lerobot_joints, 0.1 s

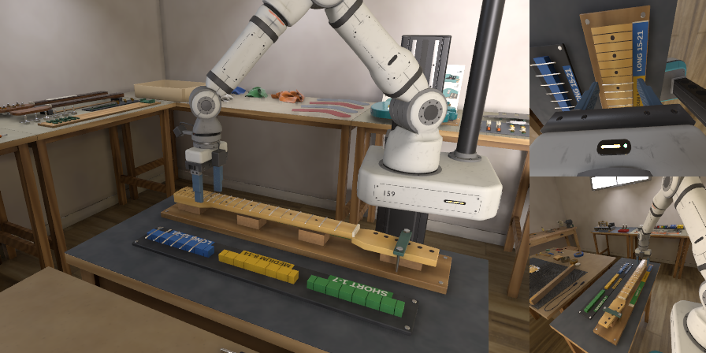R joints 57 39 100 0 41 -139, 361 -466 74, 0 -1 -100, -99 14 0, 69. Torso joints 542. Base. Camera 1168 -18 456, -88 -32 -35, -35 94 0
{"j1.pos": 57.2, "j2.pos": 38.8, "j3.pos": 99.9, "j4.pos": -0.1, "j5.pos": 40.9, "j6.pos": -139.0, "grip.pos": 63, "t1.pos": 542.5, "forward.pos": 0.0, "left.pos": 0.0, "turn_left.pos": 0.0}

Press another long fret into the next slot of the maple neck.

{"j1.pos": 55.0, "j2.pos": 37.7, "j3.pos": 98.5, "j4.pos": -0.2, "j5.pos": 43.4, "j6.pos": -136.8, "grip.pos": 63, "t1.pos": 542.5, "forward.pos": -0.1, "left.pos": 0.0, "turn_left.pos": 0.0}
